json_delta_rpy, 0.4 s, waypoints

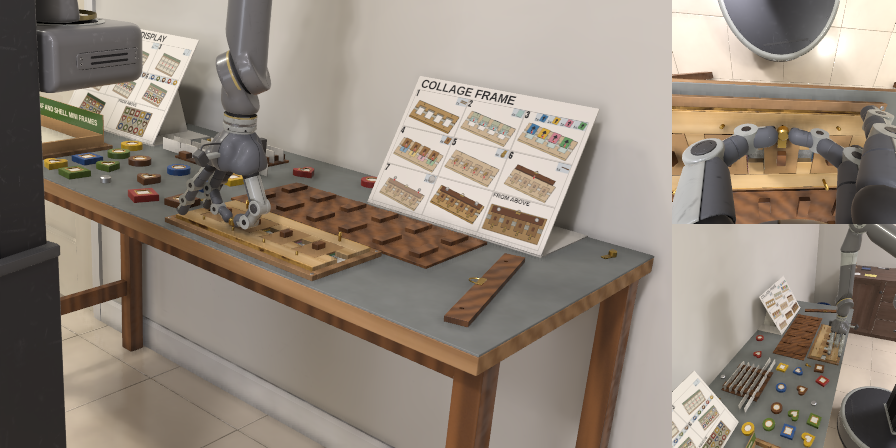R 401 -71 33, 1 6 -100, 18 98 6, 12, tips 0 -20 157, 30 106 171, 0 16 160, -30 106 170. Base. Camera -802 -980 539, 82 47 -32, 51 -86 6

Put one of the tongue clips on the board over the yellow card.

{"arm": {"position": {"x": -0.6, "y": -0.4, "z": -2.8}, "rotation": {"roll": -0.1, "pitch": -1.1, "yaw": 1.0}, "grip": 0.00, "thumb": {"thumb_x": 0.0, "thumb_y": 1.8, "thumb_z": -0.9}, "index": {"index_x": 0.0, "index_y": 0.4, "index_z": -0.5}, "middle": {"middle_x": 0.0, "middle_y": -2.4, "middle_z": -1.5}, "ring": {"ring_x": 0.0, "ring_y": -0.3, "ring_z": 0.2}}}
